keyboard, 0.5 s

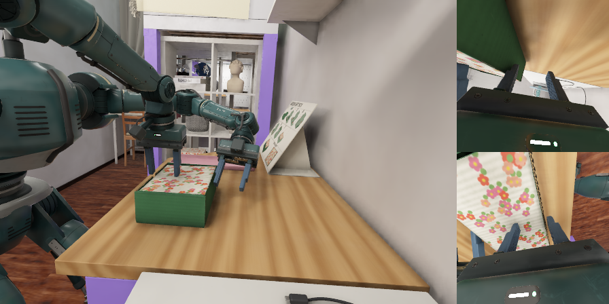R -155 200 619, 1 98 21, -99 -1 10, 56. L 13 223 605, -23 64 -73, 97 7 -25, 56. Base. Camera 285, 1 23 97, 100 -5 0

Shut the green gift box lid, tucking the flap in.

R> a14 r56 s47 i5 l10 x1 L> d20 r70 w67 i1 q2 l1
